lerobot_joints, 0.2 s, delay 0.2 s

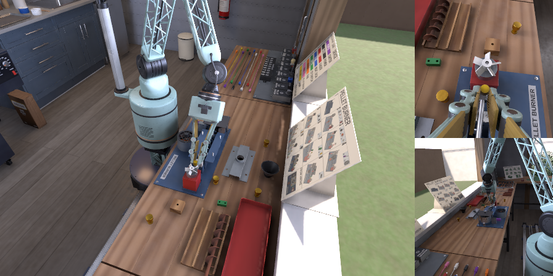R joints 127 24 124 -67 28 114, -506 -468 106, -53 1 -85, 2 100 0, 14. Torso joints 22. Base. Camera -1151 -692 823, 72 21 -66, 30 -95 3
{"j1.pos": 127.1, "j2.pos": 23.7, "j3.pos": 124.2, "j4.pos": -66.9, "j5.pos": 27.9, "j6.pos": 113.7, "grip.pos": 8, "t1.pos": 22.4, "forward.pos": 0.0, "left.pos": 0.0, "turn_left.pos": 0.0}

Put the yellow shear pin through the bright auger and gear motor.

{"j1.pos": 127.1, "j2.pos": 24.4, "j3.pos": 124.5, "j4.pos": -68.3, "j5.pos": 27.5, "j6.pos": 115.3, "grip.pos": 0, "t1.pos": 22.4, "forward.pos": 0.0, "left.pos": 0.0, "turn_left.pos": 0.0}
